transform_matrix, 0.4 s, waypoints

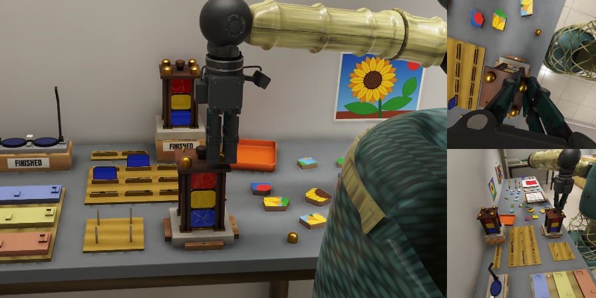R 522 197 981, 0 0 -100, -100 5 0, 16. Base. Camera -481 383 1426, 90 -17 -40, -17 -98 3
matrix: -0.045 -0.999 -0.001 0.522 -0.999 0.045 0.000 0.197 0.001 0.001 -1.000 0.981; gripper: 0.016
base: 0.000 0.000 0.000

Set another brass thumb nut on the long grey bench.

matrix: -0.294 -0.956 -0.009 0.511 -0.956 0.294 -0.001 0.175 0.003 0.008 -1.000 1.010; gripper: 0.008
